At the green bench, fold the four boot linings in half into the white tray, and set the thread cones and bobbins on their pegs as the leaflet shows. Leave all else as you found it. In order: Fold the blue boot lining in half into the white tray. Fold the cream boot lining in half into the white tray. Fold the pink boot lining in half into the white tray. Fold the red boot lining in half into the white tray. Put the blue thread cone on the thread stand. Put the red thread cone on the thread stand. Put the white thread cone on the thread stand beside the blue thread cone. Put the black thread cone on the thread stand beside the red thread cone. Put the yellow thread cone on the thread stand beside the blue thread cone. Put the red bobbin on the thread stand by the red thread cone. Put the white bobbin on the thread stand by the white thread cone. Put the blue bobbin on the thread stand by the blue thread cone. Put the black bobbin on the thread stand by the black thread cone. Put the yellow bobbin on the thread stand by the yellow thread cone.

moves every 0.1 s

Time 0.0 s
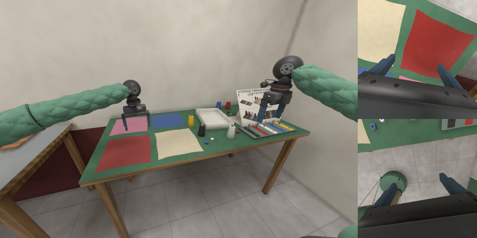C526 R602560372500600500593500536110e682560291 L442585396500600500407500464110e352547308 E479526

R499498498 L499498499
E506510
L500499498 E520535
R500498499 L500499498 E536565
E547584
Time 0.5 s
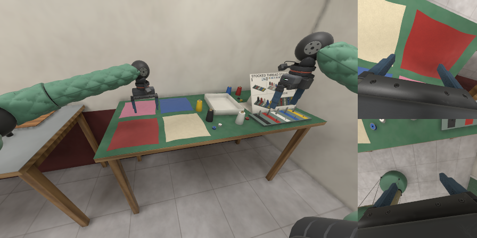C536 R615556364500600500596500528110e687556276 L457581402500600500404500472110e361543322 E484535

E546583
E533560
hold
hold
hold
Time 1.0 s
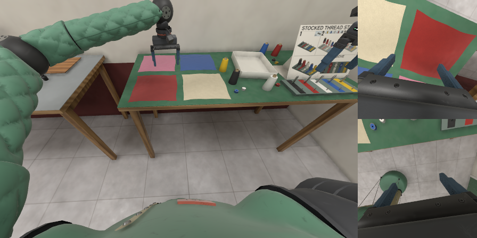C550 R633550350500600500599500514110e692550252 L482575410500600500401500486110e375537344 E492550

hold
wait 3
R499497499 L499497499
R499493499e500493503 L499494499e505497503
R499489499e500488503 L499489499e505492503
R499485498e500484503 L499484499e505488503
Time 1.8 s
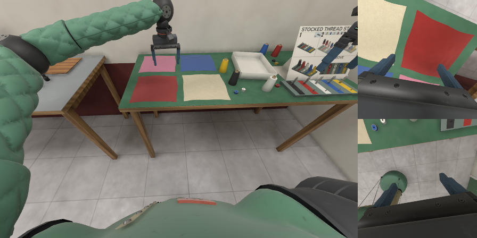C550 R634551349500600500599500514110e692551252 L482575410500600500401500486110e375538344 E492550

R499482498e500482503 L499482498e505486503
R499476499e500477504 L499477498e505481503
R499473499e500473504 L499474499e505477503
R499471498e500473505 L499471499e506476503
R499470499e500475506 L500470499e506478503
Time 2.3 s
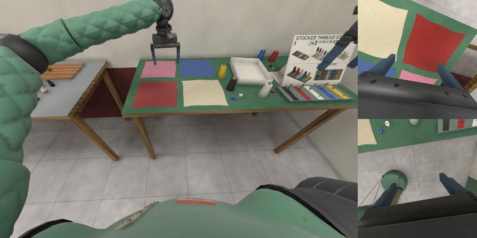C550 R634549349500600500599500514110e692551252 L482574410500600500401500486110e375538344 E492550

R499474499e500477505 L500475499e506481503
R499477499e500478504 L499478499e505482503
R499478499e500478504 L499478499e505481503
R499476498e500476503 L499476499e505480503
R498476498e500475503 L499476498e505480503
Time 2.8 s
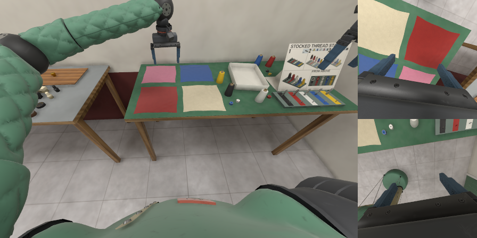C550 R634549349500600500599500514110e692552253 L482574409500600500401500486110e375538344 E492550

R498475498e500475503 L499475498e505479503
R499475499e500475504 L499475499e505479503
R499475499e500475504 L499476499e505479503
R499476499e500476504 L499477499e505480503
R499475498e500475504 L499475499e505479503
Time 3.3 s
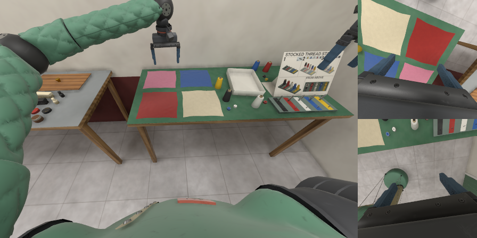C550 R633549349500600500599500514110e692552253 L482574409500600500401500486110e375538343 E492550

R499476498e500475503 L499476498e506480503
R499477498e500477504 L499477498e506481503
R499479499e500481505 L499480498e506484503
R499481499e500482505 L499481499e506486503
R499484499e500483504 L499484499e506488503
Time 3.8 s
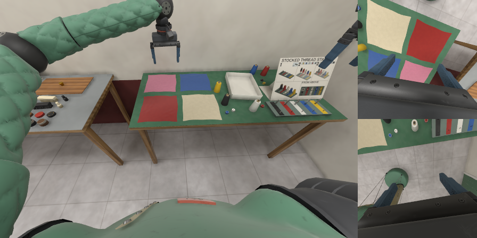C550 R634548349500600500599500514110e692550253 L482573409500600500401500486110e375537343 E492550

R499484498e500484504 L499485499e505487503
R499481498e500482504 L499482499e506485503
R498482498e500482504 L499482498e505486503
R498481498e500481505 L499480498e505485503
R499478499e500478504 L499479499e506483503
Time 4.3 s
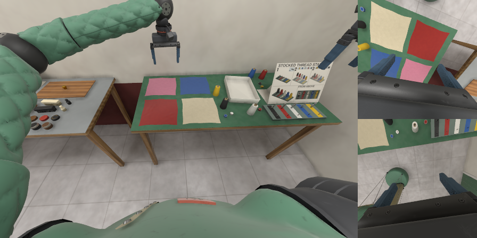C550 R633549349500600500599500514110e692551252 L482573409500600500401500486110e375538343 E492550

R499480499e500479504 L499480499e506484503
R499483498e500483505 L499483498e506486504
R499480498e500481505 L499480498e505485503
R499478499e500477504 L499478499e506482503
R498482498e500480504 L499482498e507484504
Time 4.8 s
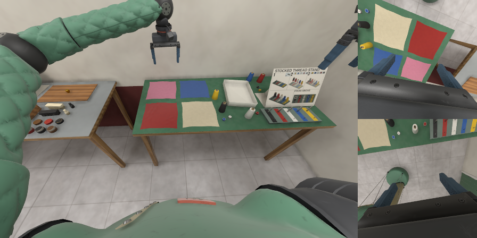C550 R633549349500600500599500514110e692551252 L482573409500600500401500486110e375537343 E492550

R498486498e500482503 L499487498e506488503
R499489499e500485502 L499490499e506492504
Le507496504
hold
hold
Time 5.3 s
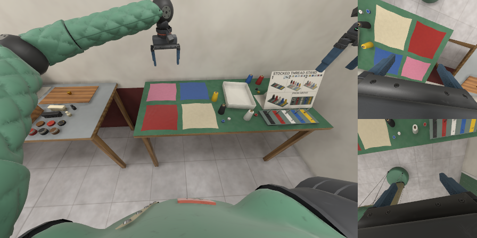C550 R633551349500600500599500514110e692551251 L482575409500600500401500486110e375537343 E492550

hold
R499497498
hold
B501499499
B504496498
B508493497
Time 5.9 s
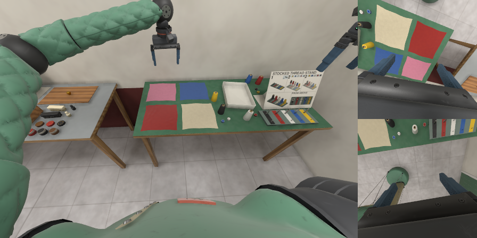C550 R634550349500600500599500514110e692551252 L482575409500600500401500486110e376537344 E492550

B512490496
B515487495
B518484494
B522480492
B525477490
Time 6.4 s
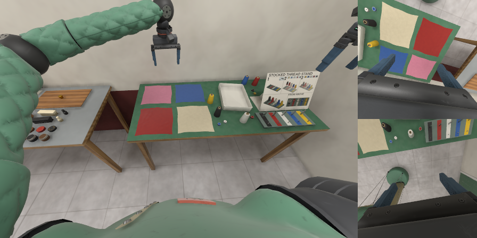C550 R634551349500600500599500514110e692551252 L483575410500600500401500486110e376537344 E492550

B527475490
B528474489
B532471488
B534470487
B535468487
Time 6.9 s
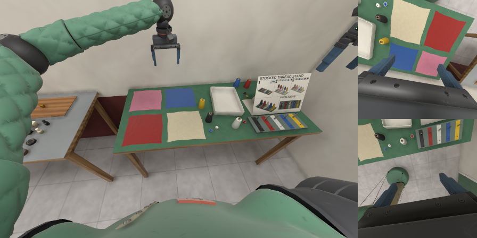C550 R634550349500600500599500514110e692551252 L483575410500600500401500486110e375537344 E492550

B535468487
B537466486
B538465485
R499498498 B537466486
B537466486
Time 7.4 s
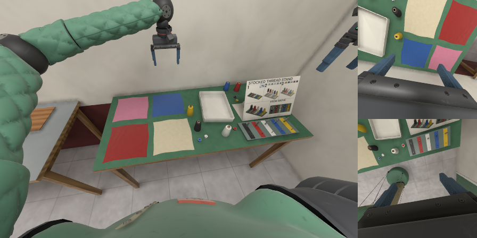C550 R634551349500600500599500514110e692551251 L482575409500600500401500486110e375537343 E492550

B536467486
B536468487
B534469487
B533470487
B531472489
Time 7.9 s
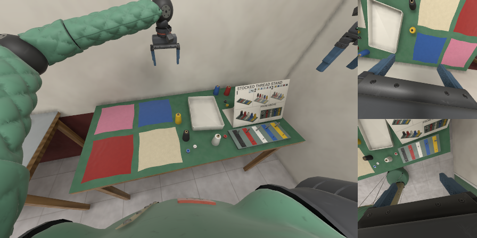C550 R633550349500600500599500514110e693551252 L482575409500600500401500486110e377537345 E492550

B528475490
B525477490
B523479491
B520482493
B516485494
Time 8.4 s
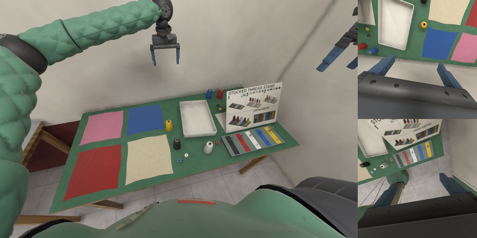C551 R633551348500600500599500514110e691551251 L482575409500600500401500486110e374537342 E492550

B513488495
B510492496
B506495498
hold
hold
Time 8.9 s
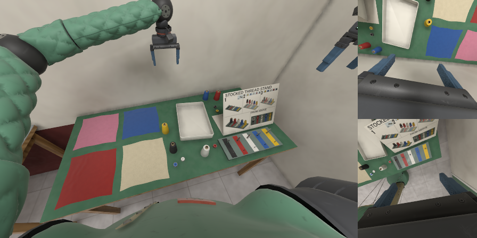C551 R633551348500600500599500514110e691551251 L482575409500600500401500486110e374537342 E492550

hold
hold
hold
hold
hold
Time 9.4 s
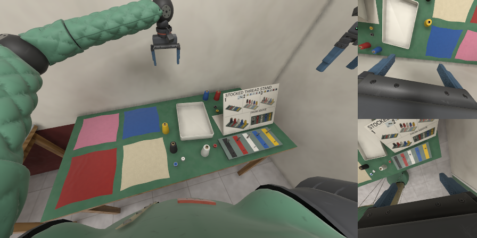C550 R634551349500600500599500514110e692551252 L482575409500600500401500486110e375537343 E492550

hold
hold
L492503496500502500460
L485508495500504500460
L476514494500506500460
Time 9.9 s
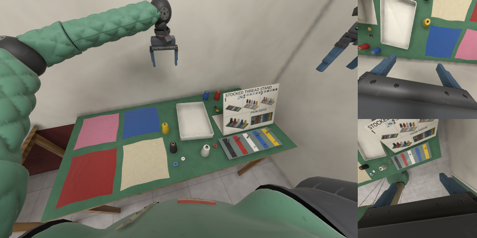C550 R633551349500600500599500514110e692551252 L479577408500600500401500489094e372538342 E492550

L469519493500509500461
L463523491500513500500
L460524490500515500500e474515484
L461525490500517500500e473514482
L462523491500518500500e476513483
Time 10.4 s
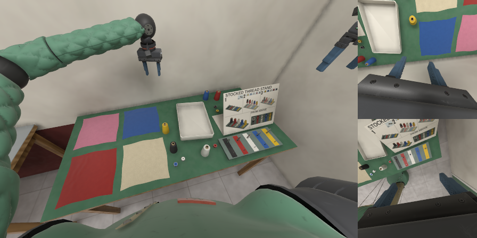C550 R633550349500600500599500514110e692551251 L463588405499600500400499510057e357545332 E492550

L465522491500517500500
R500499499 L467521491500517500500
L467521492500518500500
L467520492500517500500
L467520492500517500500
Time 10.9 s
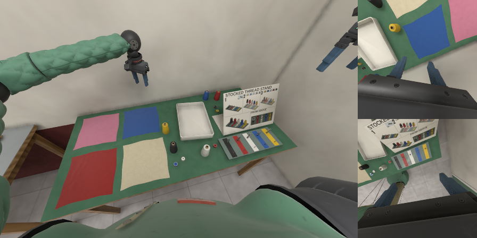C550 R634551349500600500599500514110e692551252 L443602401500600500411500545055e344552321 E492550

L469519492500517500500e485507485
L468520492500518500500
L468519492500518500500
L468520492500517500500
L468520492500517500500
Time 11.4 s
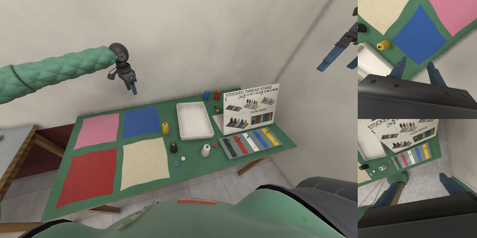C550 R634550349500600500599500514110e692551252 L428612398500600500428500569055e334556310 E492550

L467522492500517500500
L466524492500517500500e487508482
L466527492500517500500e488506483
L467531491500518500500
L469535492500516500500
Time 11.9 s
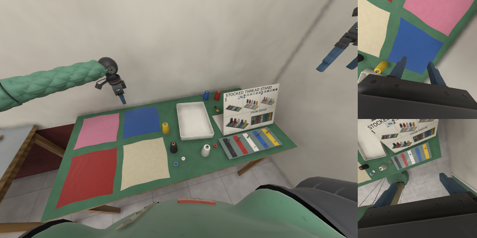C550 R634550349500600500599500514110e693551252 L409627394500600500456500590055e326560299 E492550

L472537493500515500500
L478541494500512500500
L482542495501509500500
L487540496501505500500e502514499
L492532498e504511503
